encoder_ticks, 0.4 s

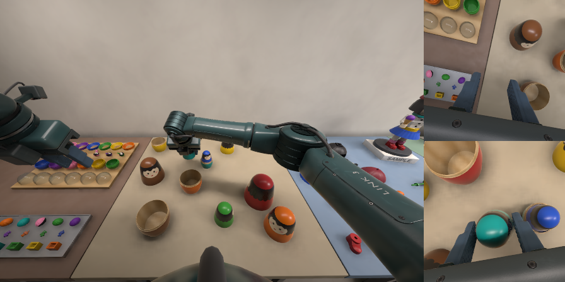R joints 86 -5 -90 68 -122 81 76, 564 96 876, 48 0 -88, -1 -100 0, 52. L joints 135 82 -107 132 -82 94 50, 356 319 1020, 33 0 -94, 1 -100 0, 41. Torso joints 311. Base. Head 0 36. Camera 117 0 1255, 81 0 -59, 0 -100 0
3026,1996,1029,2824,665,2974,2908,52,3583,2984,830,3550,1115,3117,2615,41,311,0,0,2048,2048,2457

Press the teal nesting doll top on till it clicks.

3071,2128,1066,3031,705,3056,2951,41,3583,2984,831,3549,1115,3117,2615,41,311,0,0,2048,2047,2457
